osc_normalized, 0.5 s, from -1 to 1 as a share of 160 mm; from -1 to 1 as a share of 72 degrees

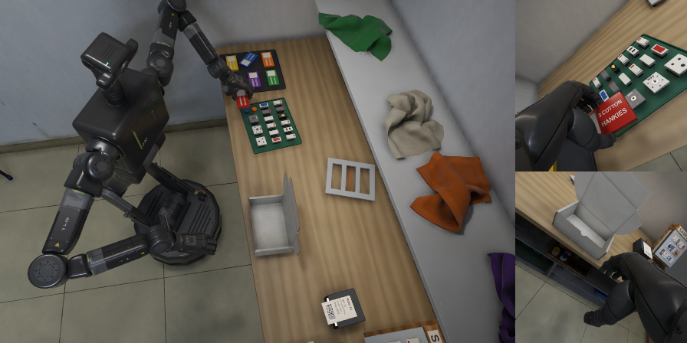R 366 -278 973, 3 2 -100, 87 50 4, 79, tips 15 0 124, 21 94 126, 4 94 125, -13 94 122, -28 95 107. L 251 474 930, 0 0 -100, -87 -49 0, 53, tips 16 -12 124, 20 -80 125, 4 -80 125, -13 -79 121, -28 -77 109. Base. Camera 649 -555 2234, -13 45 -88, 94 33 3

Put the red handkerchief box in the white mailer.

[0.003, -0.001, -0.001, 0.000, 0.000, 0.000, -0.65, 0.000, 0.000, 0.000, 0.000, 0.000, 0.000, 0.000, 0.000, 0.000, 0.000, 0.000, 0.000, 0.000, 0.000, 0.000, 0.434, -0.725, -0.005, -0.002, 0.005, -0.007, 0.20, 0.000, 0.000, 0.000, 0.000, 0.000, 0.000, 0.000, 0.000, 0.000, 0.000, 0.000, 0.000, 0.000, 0.000, 0.000, 0.000, 0.000, 0.000]
